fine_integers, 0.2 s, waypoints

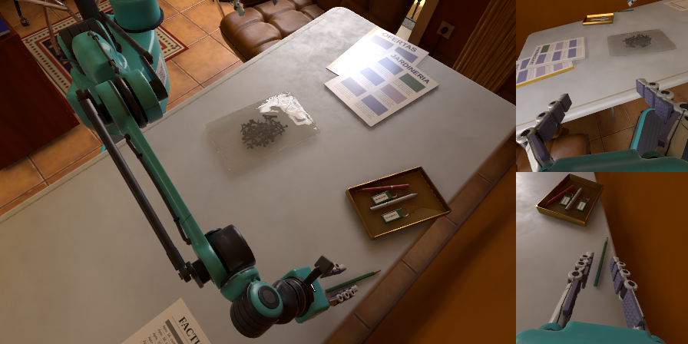R 658 -690 796, 69 35 -63, 46 -89 0, 34. L 452 116 873, 46 -71 -53, -81 -58 7, 116. Camera 489 -874 1529, -2 52 -86, 100 4 0
65759,-69032,79589,-25968,-6298,-12311,3437,45249,11612,87342,21342,-10531,11321,11599

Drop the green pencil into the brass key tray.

65616,-69287,79151,-25992,-6304,-12293,3437,45262,11637,87327,21337,-10524,11324,11600
